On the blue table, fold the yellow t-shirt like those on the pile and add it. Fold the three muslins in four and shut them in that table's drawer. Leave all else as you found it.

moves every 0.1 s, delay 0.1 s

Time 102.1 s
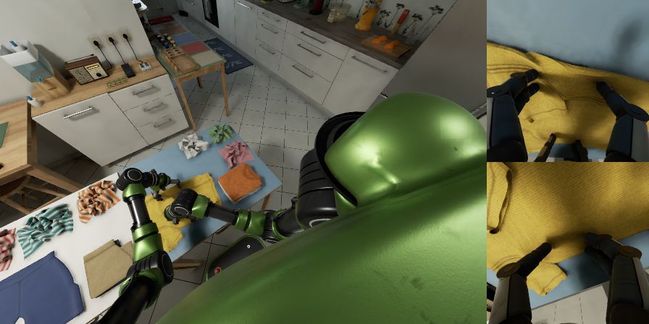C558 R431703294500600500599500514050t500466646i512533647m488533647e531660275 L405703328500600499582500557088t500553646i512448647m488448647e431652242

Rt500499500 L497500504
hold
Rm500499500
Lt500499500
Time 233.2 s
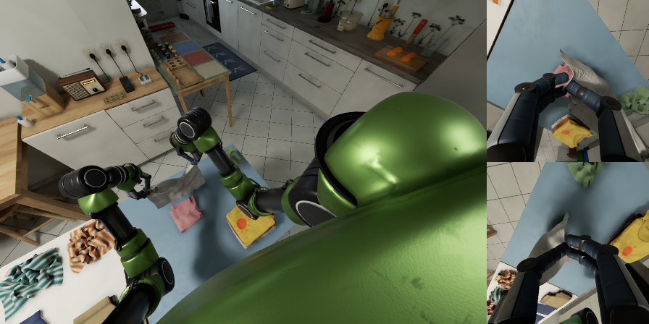C559 R449647337500600500598500478000t500496642i512505645m488504644e512653295 L405658308500600500531500595000t500506642i512493644m488493644e434656233

R495519509 L495517509501503501500
R494520511 L494517510
R494521511 L493517511500502500500
R494521512 L493516512500502500500
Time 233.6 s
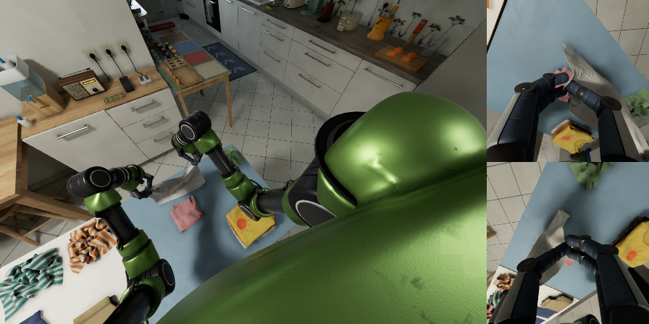C559 R447652340500600500598500478000t500496642i512505645m488504644e513654294 L403663311500600500533500594000t500506642i512493644m488493644e434656233

R493519512 L492515512500502500500
R493518513 L492514513500502500500
R492517514 L491514514500502500500
R492517516 L491515515501502500500
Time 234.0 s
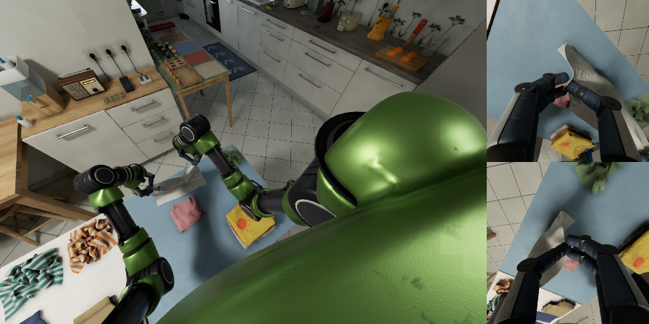C559 R445659344500600500598500478000t500496642i512505645m488504644e514654294 L400669315500600500535500593000t500506642i512493644m488493644e433655234

R490516517 L490515516501502501500
R490516517 L489514516
R490515518 L489513517500502501500
R489515518 L489513517500502500500
